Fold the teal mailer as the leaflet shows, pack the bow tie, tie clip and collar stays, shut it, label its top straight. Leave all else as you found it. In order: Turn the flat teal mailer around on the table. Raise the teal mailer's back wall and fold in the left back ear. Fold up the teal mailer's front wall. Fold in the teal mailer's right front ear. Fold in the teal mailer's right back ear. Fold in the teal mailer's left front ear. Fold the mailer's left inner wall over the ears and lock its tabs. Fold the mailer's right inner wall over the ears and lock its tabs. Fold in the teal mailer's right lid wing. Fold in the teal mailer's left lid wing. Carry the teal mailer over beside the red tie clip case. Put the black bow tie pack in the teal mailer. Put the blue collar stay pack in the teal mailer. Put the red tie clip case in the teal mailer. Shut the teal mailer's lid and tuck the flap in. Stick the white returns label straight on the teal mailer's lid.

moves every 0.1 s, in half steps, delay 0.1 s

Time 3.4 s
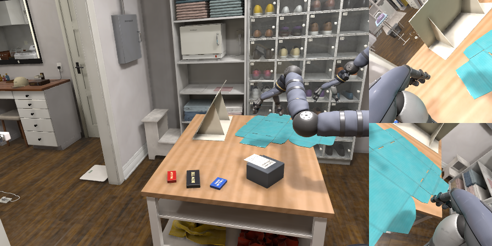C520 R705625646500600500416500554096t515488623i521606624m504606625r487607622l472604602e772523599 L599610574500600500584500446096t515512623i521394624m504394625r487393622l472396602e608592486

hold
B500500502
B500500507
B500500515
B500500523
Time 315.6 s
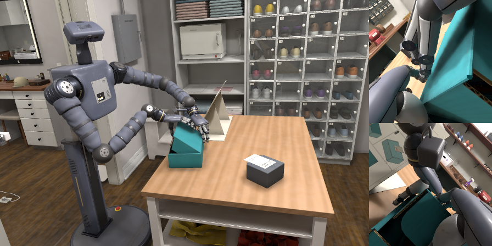C520 R493638594538592495592463515096t515492623i521604625m504606625r487607622l472604602e400634540 L515651600506598481451520585096t515512623i523402626m506394625r490460566l478461560e466594700

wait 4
Rt499503502i500499500m500499500r500499500
R498500500500498502500t499508503i500495501m500495500r500495500l500497502
R498502500500496504500t500507502r500495500
R498504500502498506500t500504501m500495500r500495500
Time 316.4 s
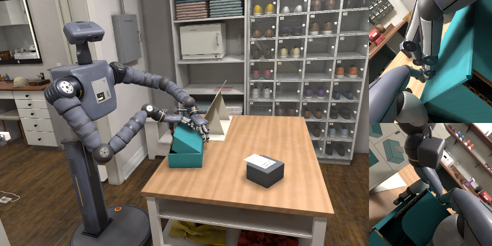C520 R493638594538593496592463515094t515493624i521599626m504604625r487604622l472603603e400634540 L515651600506598481451520585096t515512623i523402626m506394625r490460566l478461560e466594700

R496508500501500510500t500505501i500503499m500501500r500496500l500496502
R494508500501500512500t499510502i500499501m500500501
R496510500501498514500t499515502i500495501m500499500
R500512500501500514500t499512501i501492502m500498500
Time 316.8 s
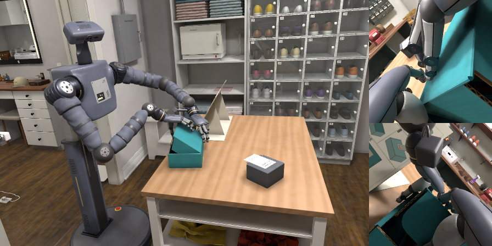C520 R492639594532595497594469515093t516496625i520604625m504603626r487599622l472599605e401634540 L515651600506598481451520585096t515512623i523402626m506394625r490460566l478461560e466594700

R502514500501500516500t499510501i501488503m500496500
R502516500500500520500t498506501i501492503m500497501
R500520500498500522500t498503501i501493503m500498501
R498524500498500524500t498502501i502493503m500499501e520488504
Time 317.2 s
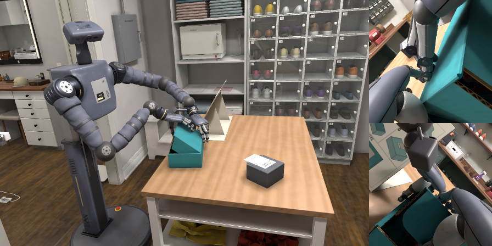C520 R492638594526597499596475515092t515498625i520607624m504604625r487599622l472599605e404633540 L515651600506598481451519585096t515512623i523402626m506394625r490460566l478461560e466594700

R496528500500500526500i502491503m501496501r500501500
R496532500500500528500t500508501i501492503m501496501r500498500
R496534500500498530500r500498501
R498528500498498530500
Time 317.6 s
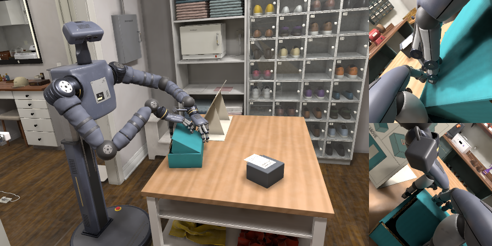C520 R490640595516599500598484515095t516495625i520606624m504605625r487600621l472599605e406631541 L515651600506598481451519585096t515512623i523402626m506394625r490460566l478461560e466594700

R498526500498500530500r500499500
R498530500500500530500r501500500 Li502507502
R496536500500500530500
R494540500498498530500r500499500e518488505
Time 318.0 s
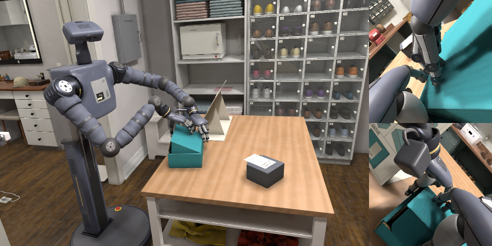C520 R490639595506600502599494515093t516498625i520606624m503607624r488600622l472599605e409629543 L515651600506598481451519585096t515512623i523401626m506394625r490460566l478461560e466594700

R494542500498498530500r500499500e520484498
R496546500498498528500e518484495
R496548500498498528500e514488497 Li503508501
Re510492501
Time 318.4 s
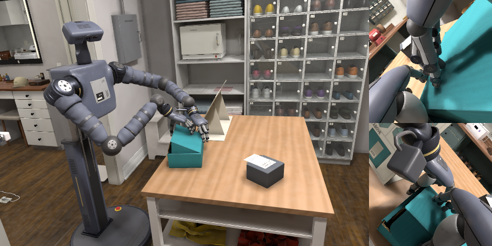C520 R490639595501600503599499515095t517498625i519607624m503609623r487600621l472599605e412626541 L515651600507598481451519585096t515512623i523401626m506394625r490460566l478461560e466594700

hold
hold
Li503507502
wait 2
R492548501t499502500i502494502m501494502r500500501l500501499
R488548501t499495499i502497501m501496502r500504500l500504498
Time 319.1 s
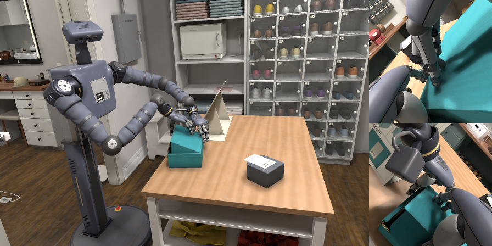C520 R490639595500600503599499515095t517498625i519607624m503609623r487600621l472599605e413626540 L515651600507598481451519585096t515512623i523401626m506394625r490460566l478461560e466594700

R484548503t499490498i502498501m501497502r500505500l500505498
R480546504t499490498r500506500l500505498
R478546504m502494504
R480544504i503492503m502491504r501502500
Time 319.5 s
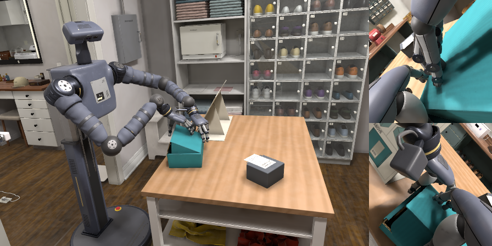C520 R488639595500600503599500515096t515490624i519612622m502613622r487606621l472603603e412626540 L515651600506598481451519585096t515512623i524401626m506394625r490460566l478461560e466594700

R484544505i503489504m503487505
Ri503487505m503484505r501499501
Ri503485506m503482506r501498501
Ri503483507m503480506 Li502507501
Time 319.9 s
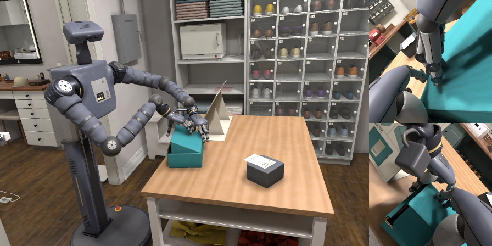C520 R487639595500600503599500514096t515487623i520614620m503617622r487609621l472604602e412627540 L515651600506598481451520585096t515512623i524402626m506394625r490460566l478461560e466594700

Ri503481507m503478506r501497501
Ri503480507m503476506 Li501506501
Ri503480506m503475505r501497501 Li501505501
Ri503480506m503474505
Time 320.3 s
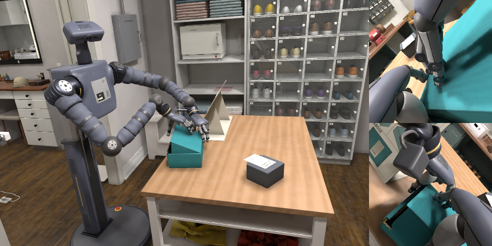C520 R488639595500600503599500514096t515487623i520611622m503614624r488607622l472604602e412626540 L515651600506598481451520585096t515512623i524403626m506394625r490460566l478461560e466594700

R481546507i503479506m503473504
Ri503478506m503472504
Ri503477506m503471504
Ri503477507m503470504
Ri503476506m503469503r500500501 Li501506501
Ri502475506m503468503r500501500
Ri502475506m502467503
Ri502475506m502466503
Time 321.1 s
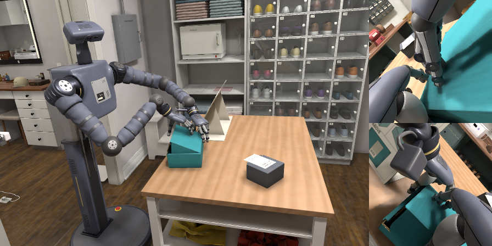C520 R489638595500600503599499513096t515487623i521609623m504612624r488605623l472604602e412626540 L515651600506598481451520585096t515512623i523403626m506394625r490460566l478461560e466594700

Ri502475506r499502499
Rm502466502 Li500505501
hold
Li500504501
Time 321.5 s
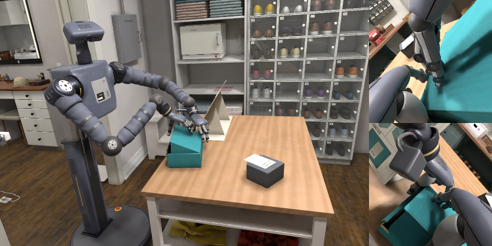C520 R489638595501600503599499514096t515487623i521606624m504609625r487607622l472604602e412626540 L515651600506598481452520585096t515512623i524405626m506394625r490460566l478461560e466594700

hold
Rm502468501
hold
Ri500498500m501482499
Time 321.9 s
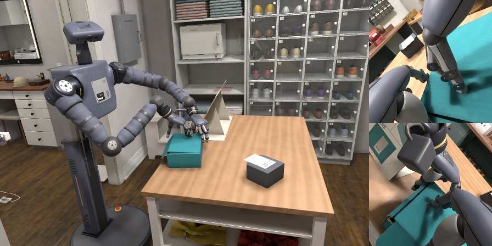C520 R487642596496600502599504515088t515487623i523588629m506592626r487607621l472604602e412627541 L515651600506598481452520585096t515512623i524405627m506394625r490460566l478461560e466594700

Ri500502500m500488500 L500506502i500503501
Ri500506499
Ri500508498m499499501
Ri500510498m499502502
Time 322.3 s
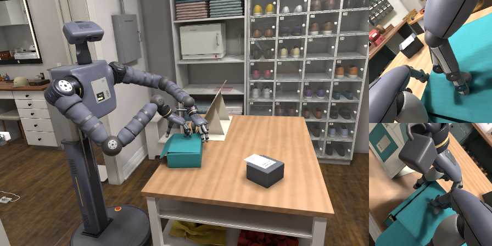C520 R486642596494600502599506516085t515487623i523591628m506583625r487607621l472604602e412626541 L515651600506598481452520585096t515512623i523403627m506394625r490460566l478461560e466594700

Ri499512497m499506502 Li499503500
Ri499511497m499509502
Rm499512502
Ri499503499m498515502 Li500504501
